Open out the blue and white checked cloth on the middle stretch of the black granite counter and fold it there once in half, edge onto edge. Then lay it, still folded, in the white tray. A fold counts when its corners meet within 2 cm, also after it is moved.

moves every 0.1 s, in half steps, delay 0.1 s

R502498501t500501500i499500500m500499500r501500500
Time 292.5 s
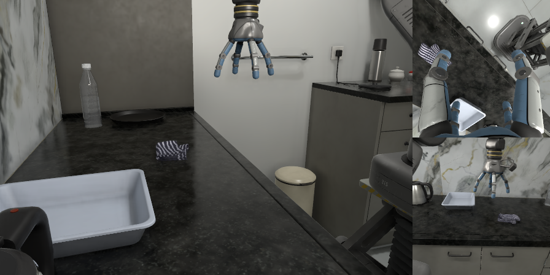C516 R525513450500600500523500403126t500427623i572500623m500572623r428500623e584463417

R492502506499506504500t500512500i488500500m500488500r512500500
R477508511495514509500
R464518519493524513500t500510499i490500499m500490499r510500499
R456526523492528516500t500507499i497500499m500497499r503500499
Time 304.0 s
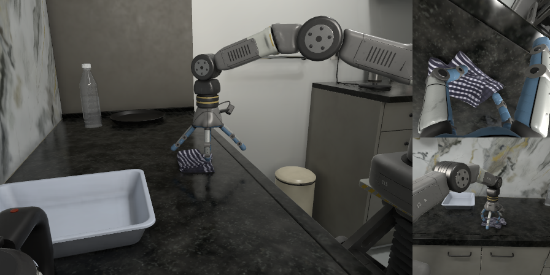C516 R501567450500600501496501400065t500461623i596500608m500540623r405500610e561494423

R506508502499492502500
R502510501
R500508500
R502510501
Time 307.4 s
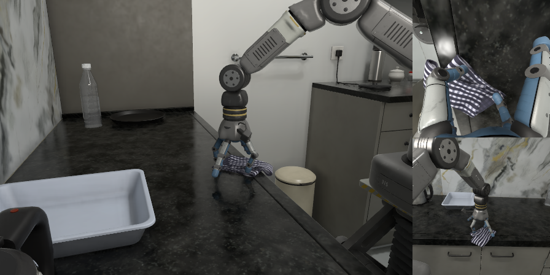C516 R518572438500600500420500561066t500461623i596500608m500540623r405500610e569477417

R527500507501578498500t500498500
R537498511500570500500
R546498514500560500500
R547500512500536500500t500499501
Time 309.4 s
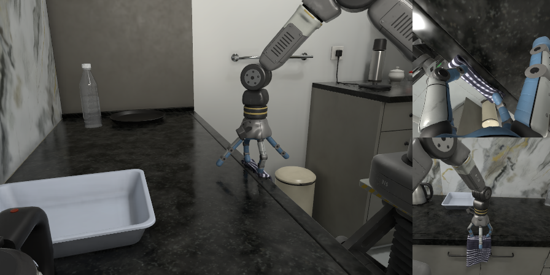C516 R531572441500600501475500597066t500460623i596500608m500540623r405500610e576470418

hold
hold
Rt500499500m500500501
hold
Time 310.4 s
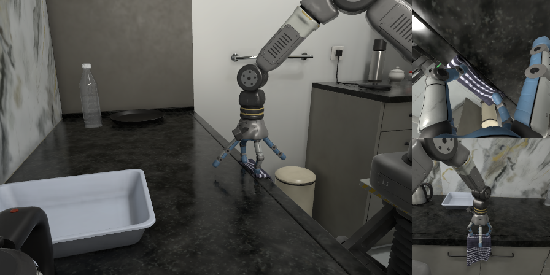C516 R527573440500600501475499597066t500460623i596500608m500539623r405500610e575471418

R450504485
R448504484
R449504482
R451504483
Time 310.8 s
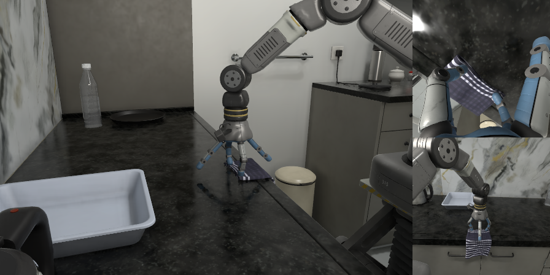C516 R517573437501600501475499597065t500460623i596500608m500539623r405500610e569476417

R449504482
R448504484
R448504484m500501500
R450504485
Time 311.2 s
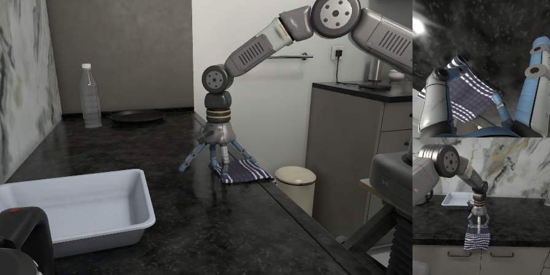C516 R506572433501600501475499597065t500460623i596500608m500539623r405500610e564483415

R451504483
R451504483
R455504484
R462504487
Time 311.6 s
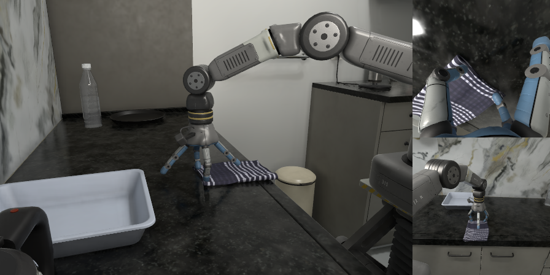C516 R495572430501600501475500597066t500460623i596500608m500540623r405500610e558494413

R474504491
R487504495t500499500m500501501
hold
hold
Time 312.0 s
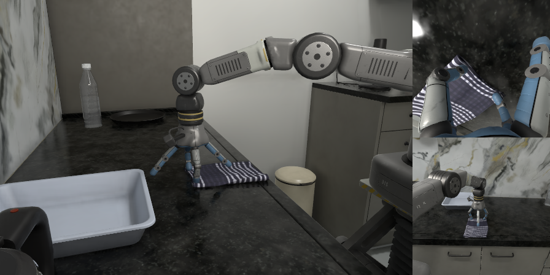C516 R490572428501600501475500597066t500460623i596500608m500540623r405500610e555503412

R500480500t500505500m500496501
R504458501498494499500t500512500m500488500
R526456516500462500500t500512500
R553468529499424502500t500511500m500487500
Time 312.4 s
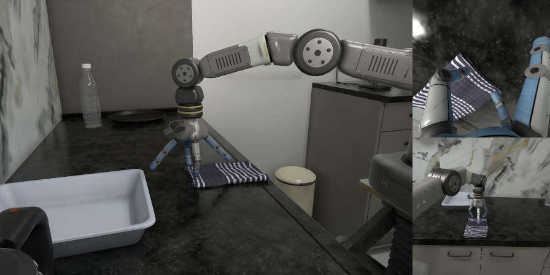C516 R491567429501600500470500595052t500468623i596500608m500534624r405500610e556501412

R572476538497402501500t500513495i498500502m500481493r500500499
R577484540500392500500t500503500i501500500m500496500r499500499
R575492539499390508500t500509497i499500501m500487495r499500499
R575498539493390519500t500497502i500500499m500505502
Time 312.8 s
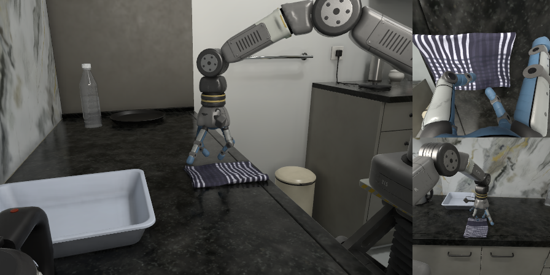C516 R506563437499600500413499550028t500478622i596500608m500520621r406500611e565482415

R575506539494396523500m500504502r497500497
R570514535498404525500i503500497
R563518533501414528500i503500497
R554518527500426530500r498500498
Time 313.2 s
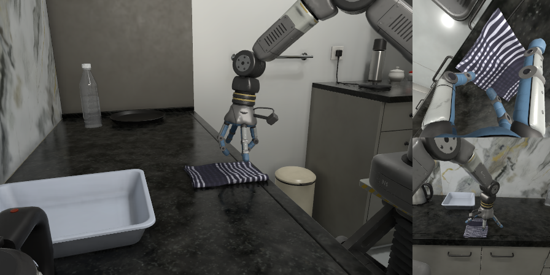C516 R520565444484598490404482479033t500477623i594500611m500523623r406500611e577471421

R540514520500446523500i503500497
R518506509502474513500
R504500501r498500498
hold
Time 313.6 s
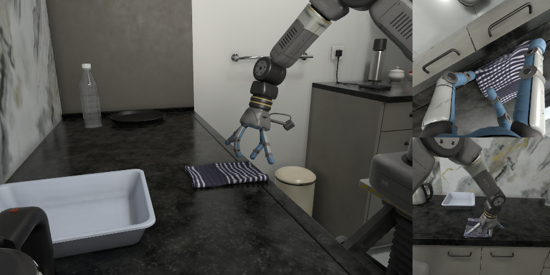C516 R527568448473595484419469451033t500476623i593500611m500523623r407500611e582468426

hold
R508498488501510496500r498500498
R516498474503522492500
R516498467503526491500r498500498
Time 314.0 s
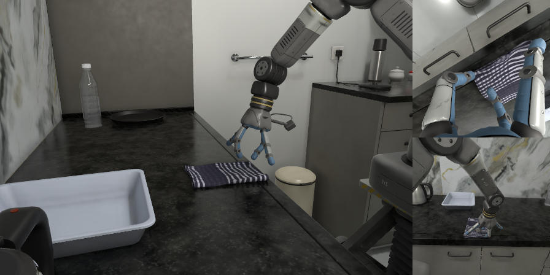C516 R528568446474596486416471455033t500476623i593500611m500523623r408500612e583468425

R512498466503526491500r495500496
R511500470503526491500
R511504470503524492500
R507506479502516494500
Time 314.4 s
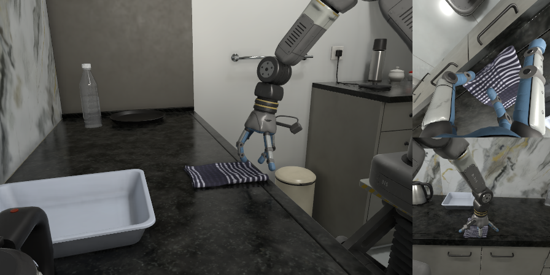C516 R530568439479598494407478472033t500476623i593500611m500523623r406500610e583464419

R503510491
R501510498
R500506500
R502502501
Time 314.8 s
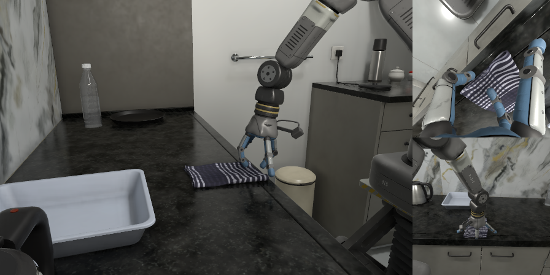C516 R530571437481598495405480476033t500476623i593500611m500523623r404500609e582465418

hold
hold
hold
R498500499501500490500t500511500i503500497m500489500
R496500499505500480500t500508497i502500498m500488495r501500500
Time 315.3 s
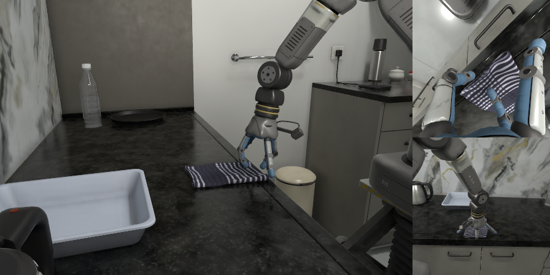C516 R531571437481598495405480476033t500476623i593500611m500523623r404500609e582465418

R494502498506500477500t500503500i503500497m500496500r499500499
R494502500505500479500t500504500m500496500r499500499
R496500501505500487500t500511495i502500498m500485492r499500499
R498498499t500502501i503500497m500498501r498500498
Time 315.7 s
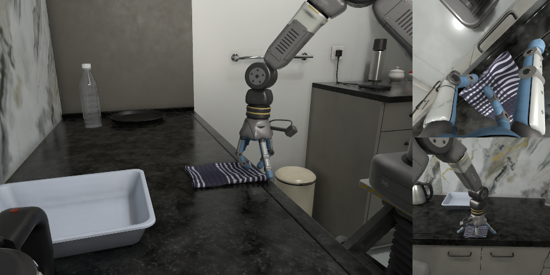C516 R530572437496600498403496475019t500483622i593500612m500516622r406500610e577468417

R498498499t500506497m500490495r499500499
Rt500513492i501500499m500481487r501500500
R500498500t500501500i504500497m500498500r498500498
Rt500504498i501500499m500494497r500500499
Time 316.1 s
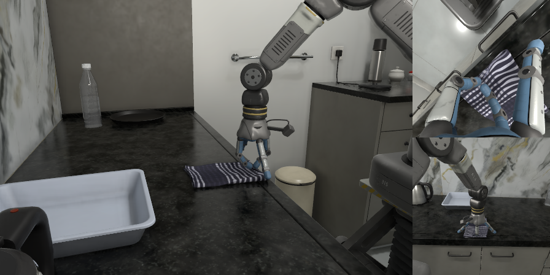C516 R529572436498600500403498476000t500493619i592500612m500503617r407500612e576469416

Rt500503499i498500501m500496499r502500501
Rt500495503i503500497m500510505r498500498
Ri507500494r496500497
Rr494500495
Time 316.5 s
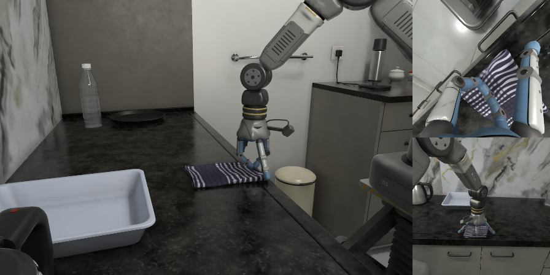C516 R529572436498600500403498475000t500492621i589500615m500503618r412500615e576469416

hold
Ri502500498m500502501
Rt500505500m500496500r495500496
Rm500496500
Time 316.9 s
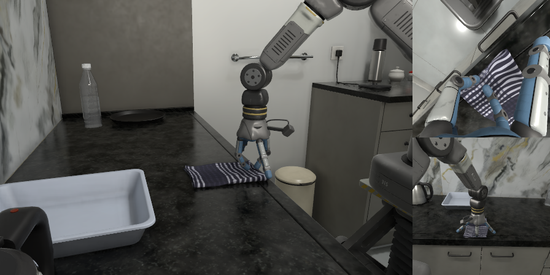C516 R529572436498600500403498475011t500487623i597500608m500512623r409500613e576469416

R500500500m500495500
Rt500505500m500495500
R500498500m500495500
R500498500t500505500m500495500
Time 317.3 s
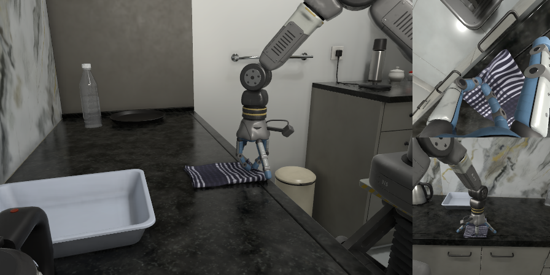C516 R529572436498600500403498475002t500493623i596500608m500508623r405500610e576469416

Rt500506500m500493502
Rt500507499m500492500
Rt500504498m500490498
R502496501t500508495i498500502m500484493r501500500
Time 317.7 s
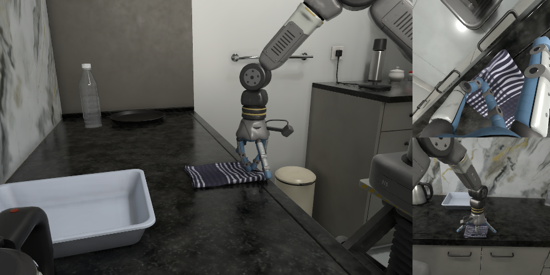C516 R528572436498600500403498475000t500497625i596500608m500505627r405500609e576469416

R502490501t500513492i495500504m500477488r503500503
R500476494501500498500t500515491m500475486r506500505
R500464487i495500504r506500505
R499462485501500498500i495500504r506500504
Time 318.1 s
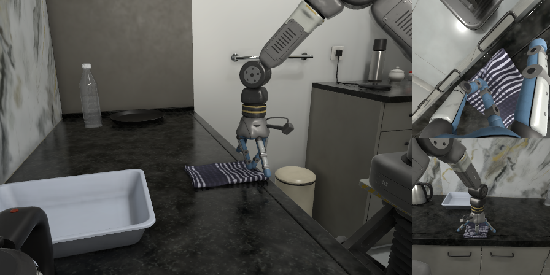C516 R528570436499600500403499476000t500497624i592500612m500504627r408500612e577468415

R500464487i495500504r505500503
R500478494i494500504r503500502
Rt500500499i494500504m500496498r504500502
Ri500500499m500499496r500500499
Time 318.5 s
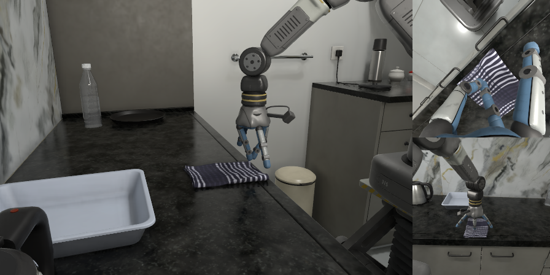C516 R528563433499600500403500476000t500497624i587500616m500504627r415500617e579465413

Rt500500499i505500496m500499496r495500496
Rt500502498i508500494m500498495r491500494
Rt500503498i507500495m500495496r492500495
Rt500503498i503500498m500493495r496500497
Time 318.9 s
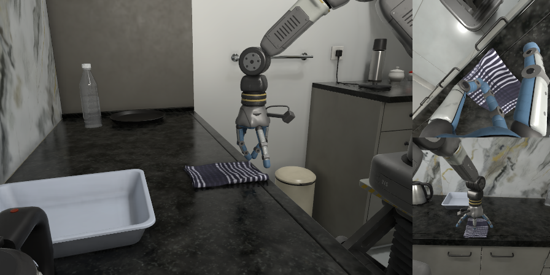C516 R528563433500600500403500476000t500496623i589500614m500507625r412500614e579465413

Rm500492496r501500500
R501502503t500497500i501500500m500498497r500500499
R502506505501500498500t500486501i503500498m500510499r497500498
R502508507t500479501i504500497m500518499r496500497
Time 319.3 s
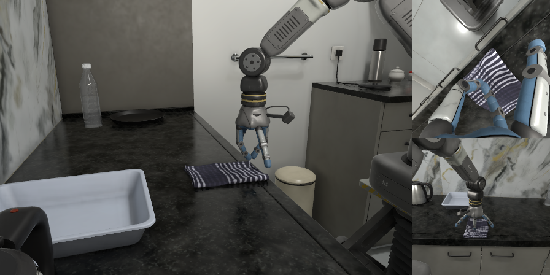C516 R528564433500600500403500476000t500495622i593500611m500507624r409500612e579465413

R502508507r496500497
R502508507
R502510507r497500497
R502510507r498500498
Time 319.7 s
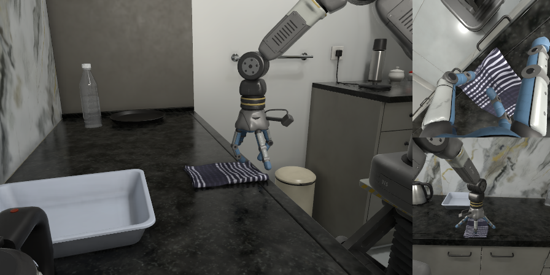C516 R528566435500600500403501476033t500476623i596500609m500523623r405500610e578467414

R502508507t500501500m500500499r498500498
R502508507t500501500m500499500
R502508505r497500497
R501510503
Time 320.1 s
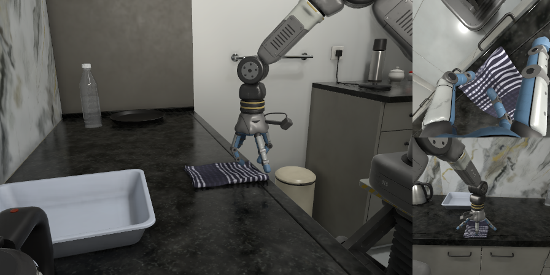C516 R528568436500600500403501476033t500476623i596500609m500524623r406500610e577468415

R501514503
R502512501
R502510501
R502506501
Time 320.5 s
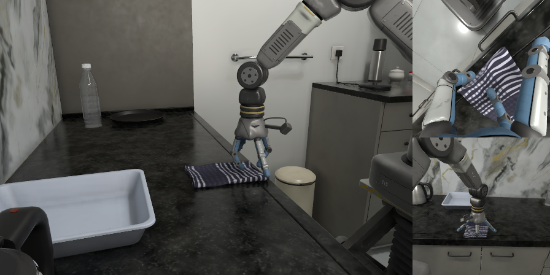C516 R528571437500600500403501476033t500477623i596500609m500523623r406500610e575470416

R502504501
Rm500501500
hold
hold
R500496500499500497500t500505500m500495500r498500498
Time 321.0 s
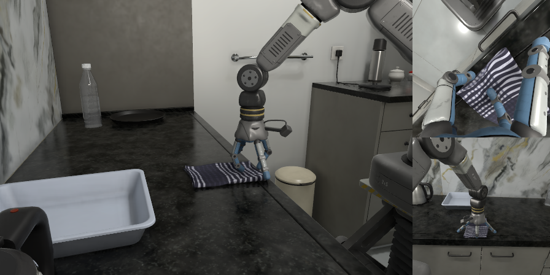C516 R528572437500600500403501476033t500477623i596500609m500524623r406500610e575470416

hold
R500498500501500498500t500505500m500495500
Rt500505500m500494500
Rt500505500m500494500
